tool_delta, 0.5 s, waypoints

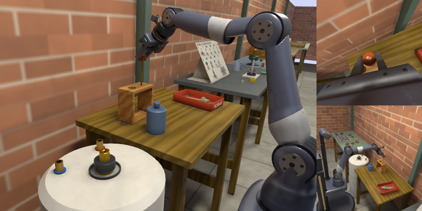R -62 148 1026, -53 70 48, 67 0 74, 36. Base. Camera 402, 2 34 94, 100 -5 0

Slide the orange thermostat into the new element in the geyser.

R484419441511500489464 B499499500
